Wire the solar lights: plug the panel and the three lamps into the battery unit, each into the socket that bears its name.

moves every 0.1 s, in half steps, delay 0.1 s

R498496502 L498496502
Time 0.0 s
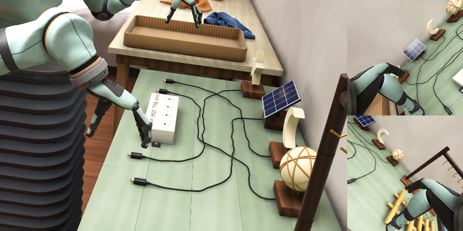C525 R487597428500600500600500493081t513490603i518589604m503590605e394573420 L519587612500600500400500507080t513510603i518411604m503410605e450590647

Lm500501500
Li498500500m500516499
Li497500500m500537488
Li496500500m501548468
Li496500500m502538462
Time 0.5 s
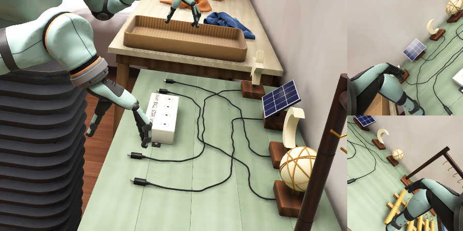C525 R487597428500600500600500493081t513490603i518589604m503590605e394573419 L519587612500600500400500507066t513510603i515411604m504453587e450589647

Li498500500m502518471
Li499500500
Lm500502494
Lm500501496
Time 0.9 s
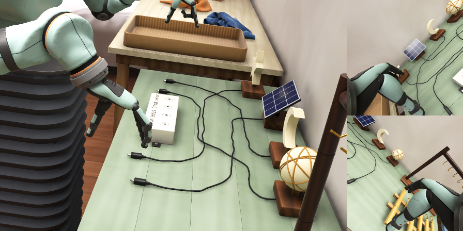C525 R487597428500600500600500493081t513490603i518589604m503590605e394573419 L519587612500600500400500507061t513511603i513411604m505463566e450589647

Rm500499500 Lm500500497
Ri498500500m500484499
Ri496500500m500463488
Ri496500500m501452468
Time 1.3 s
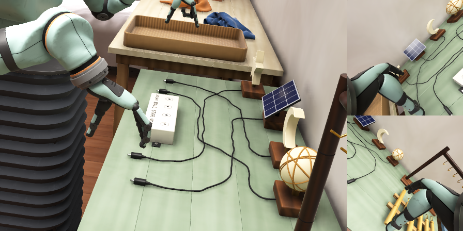C525 R487597428500600500600500493079t513490603i516589604m503574604e394573419 L519587612500600500400500507061t513511603i513411604m505463563e450589647

Ri497500500m502462462
Rm502482471
hold
Rm500498494
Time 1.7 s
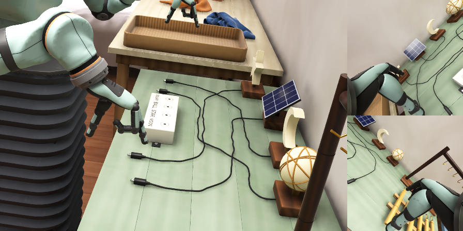C525 R487597428500600500600500493061t513490603i513589604m505537566e394573419 L519587612500600500400500507061t513511603i513411604m505463563e450589647

Rm500499496 Li500501500
R499500508502494498500t500506501i499495501 L499500504500504498500t500494501i500506501
R501504520504486499500t500509500i499490498 L500504510503512496500t500491500i500510498
R503508533507478497500t500512495i500489495 L499510516503522494500t500488495i500514490
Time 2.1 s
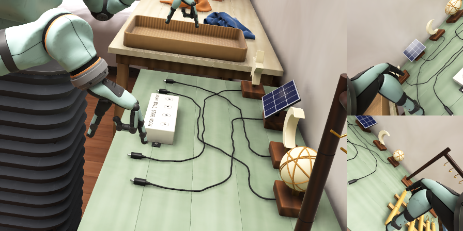C525 R487598431500600502600500500050t513496604i512581604m505536563e394574420 L519588613502600501401501513050t513504604i513420604m505463563e449590646

R505512545509470495500t500513489i500487488 L500516522503530492500t500487489i500514487
R504516551511466496500t500512487i500489488 L502518527503534492500t500488487i500511489
R503520553511464496500t500510490i500490491e512524512 L504520527501534494500t500489490i500510494e475516492
R506522552511464496500t501511495i501490497e514526514 L504522525501534494500t501489495i501510499
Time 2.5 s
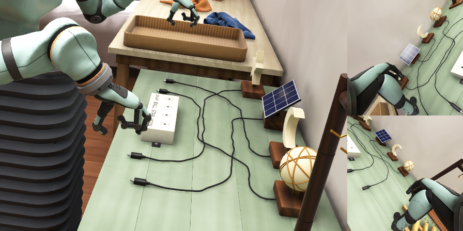C525 R488602441502600509597496523030t513509592i513568592m505536563e396578422 L520592618506600502406505535030t513491592i513433592m505463563e442594645

R506524550511464496500t501510498i501494499e516522513 L502522525499534496500t501490498i501505500
R504524549513464496500t500506499i501492499m500500499e518520511 L502524525498534498500t500495499i500504500
R504526551512464498500t500499500i500498500e522522512 L502526525498536498500t500498500i500502500
R504526549511464498500t500499500i500498500 L504528525498536500500
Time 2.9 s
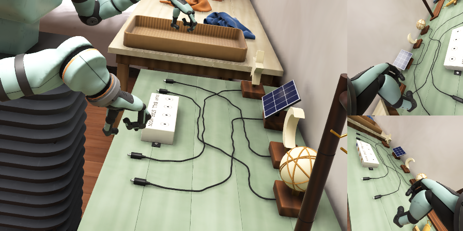C525 R490609454500598519586490551019t514517591i514560591m505536562e400583425 L521599624509600498421508561018t514482591i514440592m505463563e440595645

R506528550511464496500t501500500 L504528525496534501500t500499500
R506530550513464496500t500503500 L502530525495534503500t500501500i500501500
R504532547511464498500t500505498i501494498 L502530525497534504500t500497499i501504498m500500498
R504534547511466498500t500512496i502487495m500500498 L502530523497534506500t500499500i500499500m500500499
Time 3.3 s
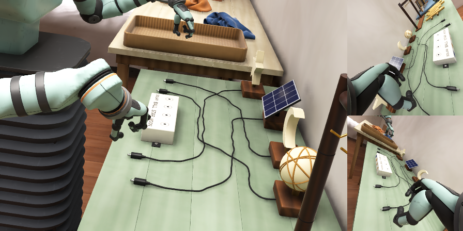C525 R491616465496596527568483571014t514520590i514557590m505536562e407587428 L522606629505600493439509579016t514481590i514443591m505463562e441593647

R504534547511466498500t500502500i500498500m500501500 L502530523497534508500i500499500m499500500
R503534545511466498500t500498501i499505502m500500501e539526523 L502532523499534508500m500500501e534484505
R503532541509468497500 L503534521500534510500e538484502
R502526535509474497500m500500501 L503534521500532510500e540478502
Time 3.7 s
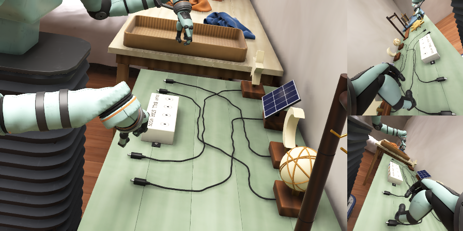C525 R492623474490594532551477583014t514521590i514558591m505536562e415592432 L523613633497600491459507591016t514481591i514441591m505463562e448589648

R502520527507480497500 L503532521500532510500e542476501
R500512514502488498500 L501532520502532511500
R499504506 L501534518504532513500
L501532518504532513500
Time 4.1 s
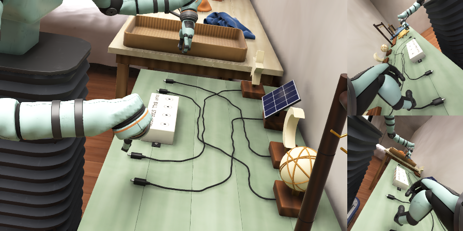C525 R492627478488593533542474587016t514519590i514559591m505537562e418594434 L523621638486599493482504598016t514481591i514441591m505463562e458583648

R498498500500500500500 L501530516504530511500
L502524512505524509500
L500518510505518507500
L499510506504510503500
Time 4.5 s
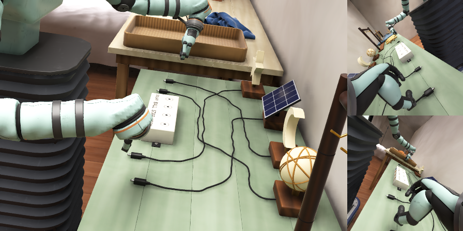C525 R492627478488593533542474587016t514519590i514559591m505537562e418594434 L524628641477597499501501600016t514481591i514441591m505463562e467579645

L498502502502504500500
hold
hold
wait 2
R498496498 L496494499
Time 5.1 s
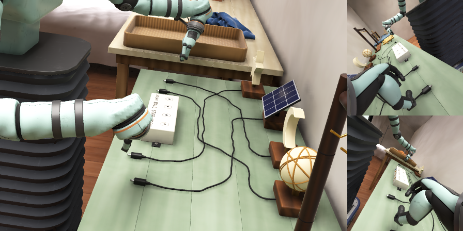C525 R492627478488593533542474587016t514519590i514559591m505537562e418594434 L524628641477597500502500600016t514481591i514441591m505463562e468578645

R496494497
L496494499
hold
hold
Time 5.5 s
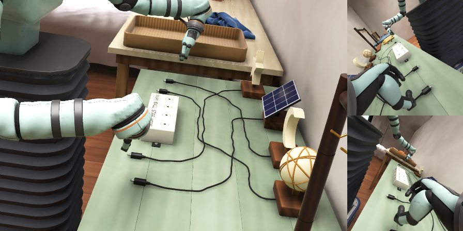C525 R492626477488593533542474587016t514519590i514559591m505537562e418594434 L523628641477597500502500600016t514481591i514441591m505463562e468579645

hold
R498504500e505492483 L498504500e503500505
R498520500e509484459 L498520500e501508518
R498536500e512492451 L498536500e500520526
R498542500502500500500e513502458 L498542500e499528528
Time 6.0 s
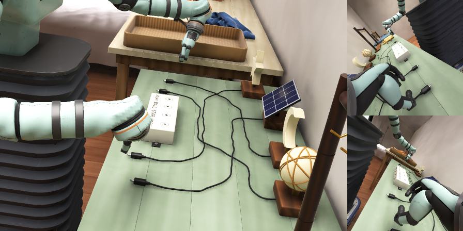C525 R492631477488594533542475587016t514519590i514559591m505537562e419592427 L523633641477597500502500600016t514481591i514441591m505463562e467581648

R500536500e514506464 L500536500500500500500e499526528
R500522500e513502470 L498522500e498518526
Re509492479 Le499502518
L498494500
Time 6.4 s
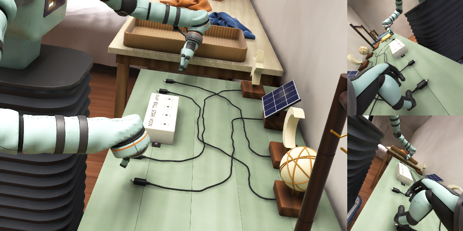C525 R492638477487593534542474587016t514519590i514559591m505537562e422591421 L523639641477597501502500600016t514481591i514441591m505463562e466584654

R496496499
hold
hold
hold
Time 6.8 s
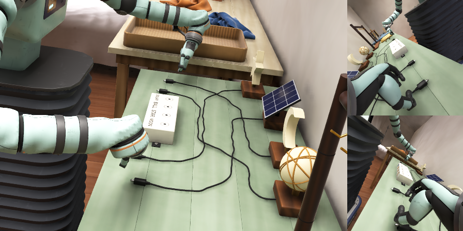C525 R492637477488593534542474587016t514519590i514559591m505537562e422591421 L523638641477597500502500600016t514481591i514441591m505463562e467584654

hold
hold
hold
L486508498499500504500
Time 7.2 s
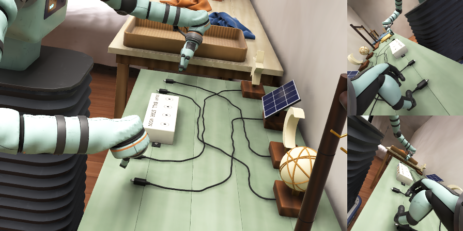C525 R492637477488593534542474587016t514519590i514559591m505537562e422591421 L523638641477597500502500600016t514481591i514441591m505463562e467584654

L479520494501500508500
L475530494502500514500
L475534494501498520500
L481536493500498522500
